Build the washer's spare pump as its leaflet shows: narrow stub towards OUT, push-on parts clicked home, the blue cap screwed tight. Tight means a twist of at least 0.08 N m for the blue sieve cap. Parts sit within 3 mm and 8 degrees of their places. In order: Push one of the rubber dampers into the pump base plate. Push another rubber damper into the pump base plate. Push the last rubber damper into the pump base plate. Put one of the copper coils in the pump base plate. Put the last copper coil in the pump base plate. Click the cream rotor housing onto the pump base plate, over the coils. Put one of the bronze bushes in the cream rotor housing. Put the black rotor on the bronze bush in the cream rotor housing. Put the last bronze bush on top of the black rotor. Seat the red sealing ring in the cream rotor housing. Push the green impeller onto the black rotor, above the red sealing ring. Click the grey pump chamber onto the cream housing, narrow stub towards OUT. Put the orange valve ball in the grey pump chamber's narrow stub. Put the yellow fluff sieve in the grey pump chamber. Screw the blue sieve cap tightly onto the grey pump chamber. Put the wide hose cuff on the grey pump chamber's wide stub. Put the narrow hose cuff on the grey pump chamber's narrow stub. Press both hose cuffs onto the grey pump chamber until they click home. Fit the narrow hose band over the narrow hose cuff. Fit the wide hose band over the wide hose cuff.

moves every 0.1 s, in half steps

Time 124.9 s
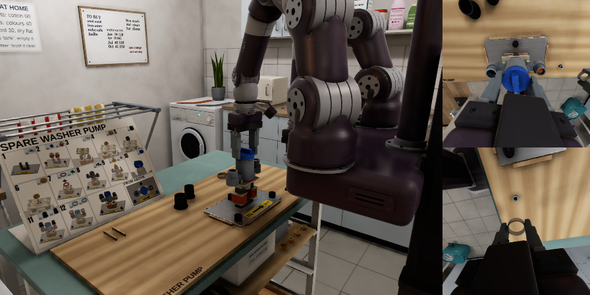C517 R568600512501600499423501564037e574473505 L521578477500600501586500550057e533467433

L502502501500606500500
L502502501502608501500
L502502501502608501500
L503502499500608500500
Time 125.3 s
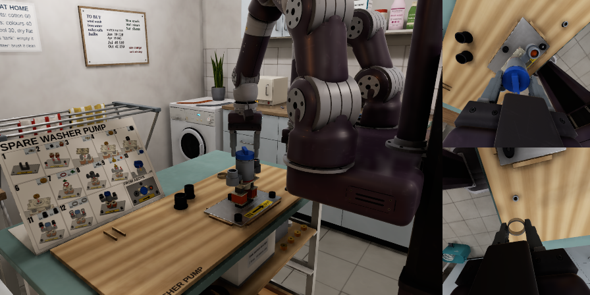C517 R568600512501600499424501564037e574473505 L521578477500600500596500471057e533467433

L503502499500606500500
L503502499502606501500
L503502499502606501500
L503502499500608500500
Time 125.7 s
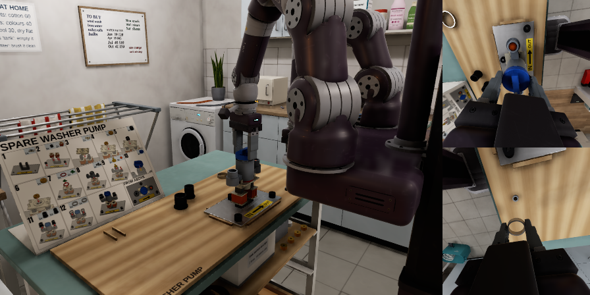C517 R568600512501600499424501564037e574473505 L521578477500600500545500411057e533467433

L501502498500608500500
L501502498502608501500
L501502498502606501500
L501502498503606499500
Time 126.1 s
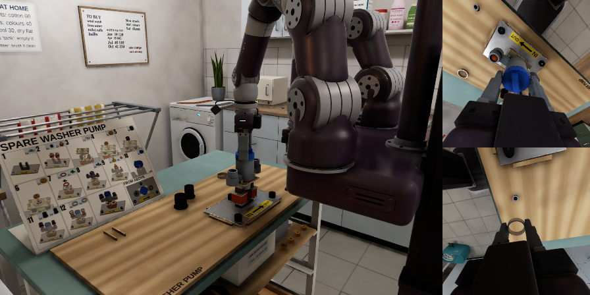C517 R568600512501600499424501564037e574473505 L521578477500600499466499406057e533467433

L501502498501608498500
L500502500500600500500
L500502500502562501500
L500502500502522501500
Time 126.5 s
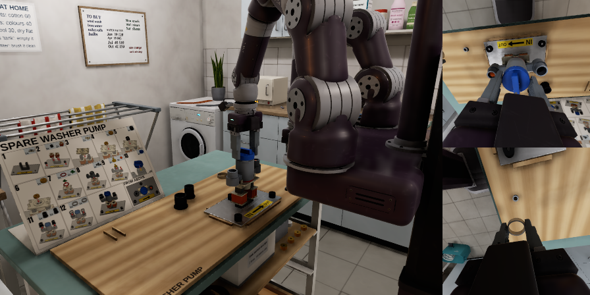C517 R568600512501600499424501564037e574473505 L521578476500600499415500447057e533467434

hold
hold
L501502498500500500511
hold
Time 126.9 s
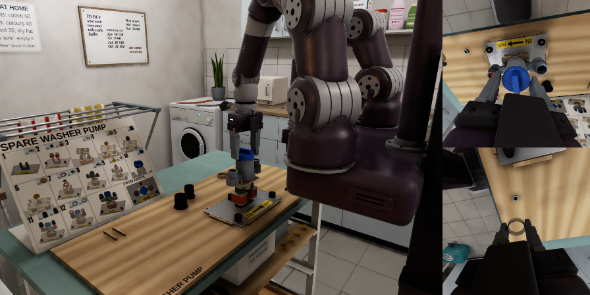C517 R568600512501600499424501564037e574473505 L521578477500600499414499449068e533467434

hold
L501498498
L502498497501476498500
L502498497501432498500
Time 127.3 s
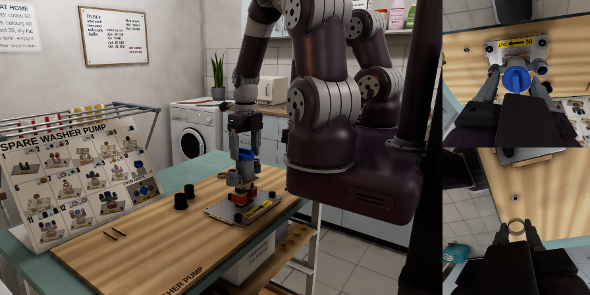C517 R568600512501600499424501564037e574473504 L521578477500600499418500442068e533467434

L501498498500404500500
L501498498499396502500
L501498498500394500500
L501498498500392500500
